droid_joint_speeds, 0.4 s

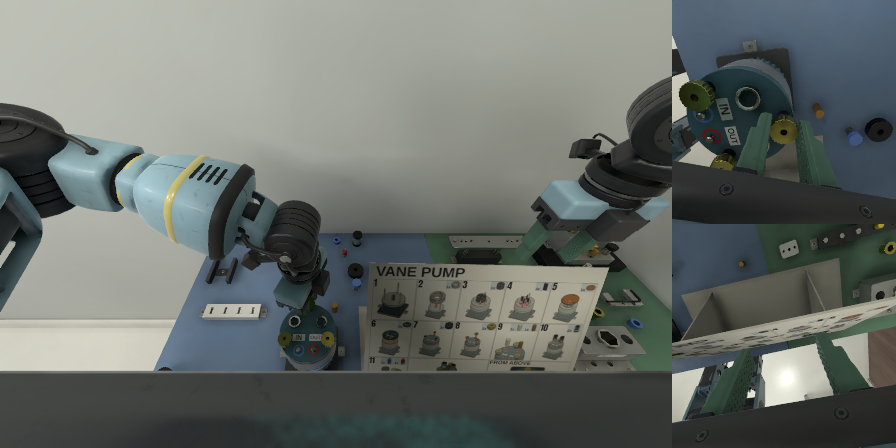R joints 136 71 -116 127 106 -92 54, 325 -331 321, 0 0 -100, -1 -100 0, 60. L joints 108 21 -112 120 -91 68 -14, 320 56 163, 0 -1 -100, 94 -35 0, 25. Torso joints 516. Base. Head 0 46. Camera 94 -1 622, 70 0 -72, 0 -100 0

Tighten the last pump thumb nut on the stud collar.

[-0.01, -0.01, -0.01, -0.01, 0.00, 0.01, 0.00, 0.45, -0.01, -0.01, -0.01, -0.01, 0.00, 0.00, -1.95, 0.81, 0.002, 0.000, 0.000, 0.000, 0.00, 0.00]
